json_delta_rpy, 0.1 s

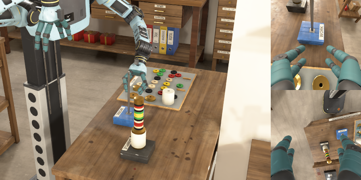R 343 -378 452, 0 0 -100, 0 100 0, 112, tips 19 -66 131, 19 66 131, -19 66 131, -19 -66 131. L 420 41 90, 17 -70 -69, -96 -28 5, 50, tips 19 33 131, 19 -33 131, -19 -33 131, -19 33 131. Base. Camera 1265 -1345 953, -45 76 -47, 85 52 1

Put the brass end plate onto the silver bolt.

{"left": {"position": {"x": -3.8, "y": 5.8, "z": -1.8}, "rotation": {"roll": 3.9, "pitch": 1.0, "yaw": 0.3}}}
